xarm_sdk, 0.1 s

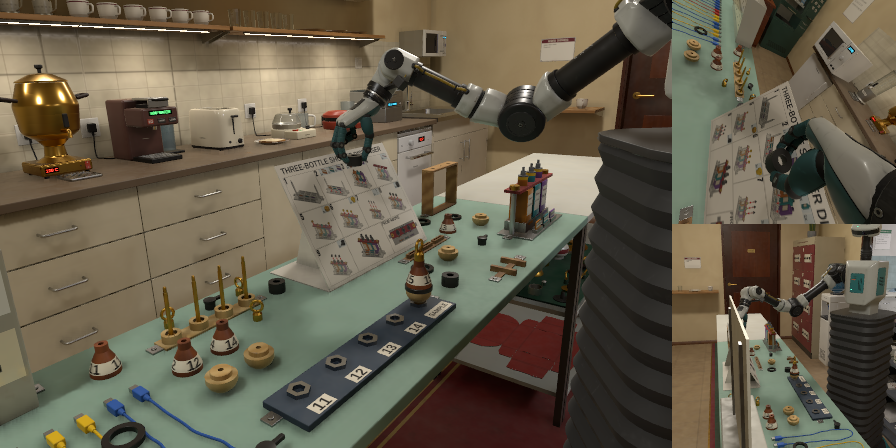R 578 -415 264, 0 0 -100, 94 33 0, 29, tips 16 25 124, 24 70 126, 7 69 125, -10 42 56, -22 42 51. Base. Camera 492 773 459, 11 -95 -29, -99 -10 -3
arm.set_servo_cartesian([577.6, -415.3, 264.1, -179.9, 0.2, 109.5])
arm.set_gripper_position(257)
arm.move_thumb(15.6, 25.0, 124.2)
arm.move_index(24.1, 69.6, 125.6)
arm.move_middle(6.5, 68.6, 125.4)
arm.move_ring(-10.4, 42.3, 55.8)
arm.move_little(-21.9, 41.8, 50.8)
base.move(0.0, 0.0, 0.0)

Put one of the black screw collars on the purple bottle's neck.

arm.set_servo_cartesian([577.4, -414.5, 264.1, -179.9, 0.2, 109.5])
arm.set_gripper_position(130)
arm.move_thumb(17.2, 46.5, 117.5)
arm.move_index(22.5, 58.7, 123.1)
arm.move_middle(6.2, 57.6, 121.7)
arm.move_ring(-10.7, 42.5, 55.6)
arm.move_little(-21.5, 41.8, 50.7)
base.move(-2.5, -5.5, -7.1)
